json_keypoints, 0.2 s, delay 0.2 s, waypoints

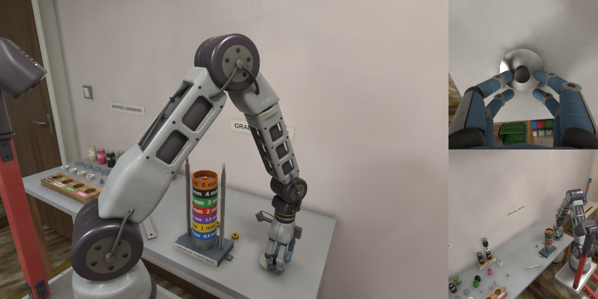R 653 -260 29, 0 0 -100, 100 -8 0, 35, tips 19 -25 146, 18 26 147, -18 25 147, -18 -25 147. Base. Camera 6 -414 599, 83 46 -32, 49 -87 3
{"arm": {"points": [653.4, -260.6, 148.9, 625.8, -258.1, 29.0, 680.2, -262.7, 28.8], "thumb": [18.8, -24.8, 146.4], "index": [18.4, 25.7, 146.8], "middle": [-18.4, 24.5, 146.8], "ring": [-18.4, -24.9, 146.8]}, "base": [0.0, 0.0, 0.000]}

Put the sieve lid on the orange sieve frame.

{"arm": {"points": [652.4, -261.0, 146.4, 630.7, -259.0, 26.5, 673.3, -262.6, 26.3], "thumb": [18.9, -18.5, 146.4], "index": [18.4, 19.0, 146.8], "middle": [-18.4, 16.9, 146.8], "ring": [-18.4, -17.4, 146.8]}, "base": [0.0, 0.5, 0.000]}
